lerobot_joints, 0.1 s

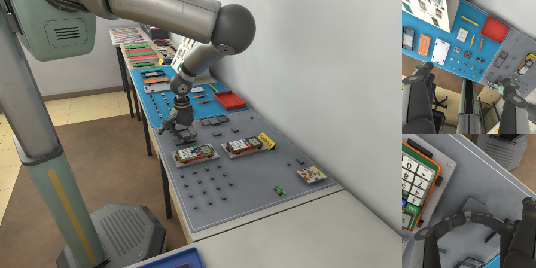R joints 72 53 -116 121 -57 -28 44, 329 -238 15, 0 3 -100, -28 96 3, 6, tips 0 -14 129, 23 97 133, 0 10 131, -23 94 136. L joints 130 4 -125 74 -72 46 -115, 595 52 429, 0 0 -100, 0 -100 0, 126, tips 0 76 145, 23 -74 147, 0 -74 147, -23 -74 147. Torso joints 882. Base. Camera -113 -866 557, 54 63 -56, 76 -65 0
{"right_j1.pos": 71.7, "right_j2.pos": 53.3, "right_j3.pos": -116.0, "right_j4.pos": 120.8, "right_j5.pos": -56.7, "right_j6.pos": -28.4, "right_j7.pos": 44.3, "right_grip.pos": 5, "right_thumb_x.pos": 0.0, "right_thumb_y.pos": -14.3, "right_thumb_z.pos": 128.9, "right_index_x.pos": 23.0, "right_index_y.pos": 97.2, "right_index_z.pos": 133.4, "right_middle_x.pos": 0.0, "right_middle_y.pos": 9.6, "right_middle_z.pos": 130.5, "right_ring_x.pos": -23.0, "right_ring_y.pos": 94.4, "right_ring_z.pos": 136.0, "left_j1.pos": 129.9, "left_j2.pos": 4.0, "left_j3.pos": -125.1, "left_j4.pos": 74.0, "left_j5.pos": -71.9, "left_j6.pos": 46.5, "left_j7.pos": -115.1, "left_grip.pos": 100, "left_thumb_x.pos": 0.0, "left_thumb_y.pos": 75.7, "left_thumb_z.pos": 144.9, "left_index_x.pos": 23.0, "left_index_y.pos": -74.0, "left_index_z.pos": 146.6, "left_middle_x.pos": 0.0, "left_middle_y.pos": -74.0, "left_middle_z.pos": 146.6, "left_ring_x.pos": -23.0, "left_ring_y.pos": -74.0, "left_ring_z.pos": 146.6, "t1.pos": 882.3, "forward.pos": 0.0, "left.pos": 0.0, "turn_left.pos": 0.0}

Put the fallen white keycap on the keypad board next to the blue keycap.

{"right_j1.pos": 71.8, "right_j2.pos": 53.4, "right_j3.pos": -115.9, "right_j4.pos": 121.0, "right_j5.pos": -56.8, "right_j6.pos": -28.4, "right_j7.pos": 44.4, "right_grip.pos": 0, "right_thumb_x.pos": 0.0, "right_thumb_y.pos": -12.2, "right_thumb_z.pos": 128.0, "right_index_x.pos": 23.0, "right_index_y.pos": 95.5, "right_index_z.pos": 135.3, "right_middle_x.pos": 0.0, "right_middle_y.pos": 6.8, "right_middle_z.pos": 129.6, "right_ring_x.pos": -23.0, "right_ring_y.pos": 98.2, "right_ring_z.pos": 133.0, "left_j1.pos": 129.9, "left_j2.pos": 3.9, "left_j3.pos": -125.1, "left_j4.pos": 74.0, "left_j5.pos": -71.9, "left_j6.pos": 46.5, "left_j7.pos": -115.1, "left_grip.pos": 100, "left_thumb_x.pos": 0.0, "left_thumb_y.pos": 75.7, "left_thumb_z.pos": 144.9, "left_index_x.pos": 23.0, "left_index_y.pos": -74.0, "left_index_z.pos": 146.6, "left_middle_x.pos": 0.0, "left_middle_y.pos": -74.0, "left_middle_z.pos": 146.6, "left_ring_x.pos": -23.0, "left_ring_y.pos": -74.0, "left_ring_z.pos": 146.6, "t1.pos": 882.2, "forward.pos": -0.1, "left.pos": 0.1, "turn_left.pos": 0.0}
